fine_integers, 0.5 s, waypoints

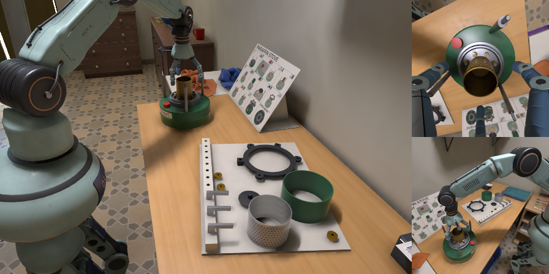R 443 459 196, -1 0 -100, 77 63 -1, 124, tips 0 -70 146, 61 35 146, -60 35 147. Base. Camera 228 -729 644, 21 82 -53, 97 -26 -1
44264,45938,19634,-13418,-28349,60,12411,0,-7035,14622,6086,3496,14647,-6022,3495,14670,0,0,0

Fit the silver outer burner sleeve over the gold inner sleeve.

45147,38574,23586,-14850,-27592,107,12505,0,-7054,14617,6154,3578,14664,-6097,3590,14622,-16,5,1
